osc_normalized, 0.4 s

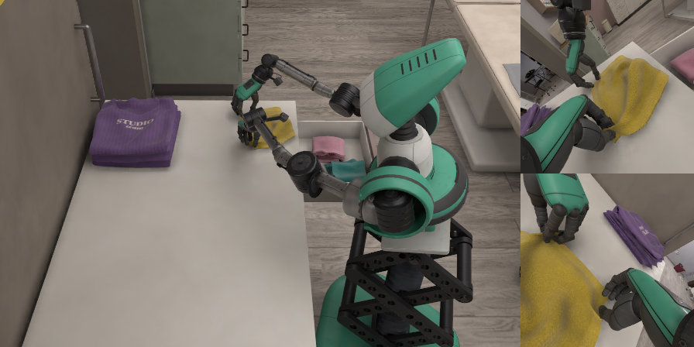R 640 -439 816, -1 0 -100, 76 65 0, 18, tips 15 33 123, 21 65 124, 3 67 124, -13 74 123, -29 75 110. L 565 -272 818, 0 -3 -100, -41 91 -2, 1, tips 15 -38 124, 21 -52 126, 4 -56 125, -13 -47 122, -28 -49 109. Base. Camera 134 1310 2139, 19 -72 -67, -97 -26 1

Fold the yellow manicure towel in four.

[0.029, 0.019, 0.003, 0.018, -0.020, 0.012, -0.16, 0.003, -0.002, 0.001, -0.014, 0.086, -0.011, 0.003, 0.010, -0.002, -0.002, 0.020, -0.002, 0.004, 0.019, -0.004, 0.000, 0.000, 0.000, 0.000, 0.000, 0.000, 1.00, 0.000, 0.000, 0.000, 0.000, 0.000, 0.000, 0.000, 0.000, 0.000, 0.000, 0.000, 0.000, 0.000, 0.000, 0.000, 0.000, 0.000, 0.000]
